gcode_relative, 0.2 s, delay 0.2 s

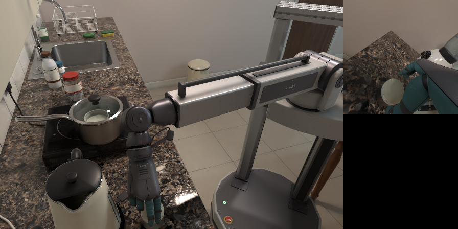R 716 -323 74, 2 1 -100, 77 63 2, 80, tips 15 0 122, 24 94 122, 6 96 123, -9 31 78, -19 32 71. Camera 1042 -100 654, -72 -36 -59, -45 89 0

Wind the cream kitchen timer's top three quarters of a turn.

G91 G1 X-0.2 Y-0.3 Z-3.8 A0.0 B0.0 C0.0 S74.6
M100 (thumb) 0.0 -7.2 0.0
M100 (index) 0.0 2.5 -0.9
M100 (middle) 0.0 3.1 0.0
M100 (little) 0.0 1.0 1.0
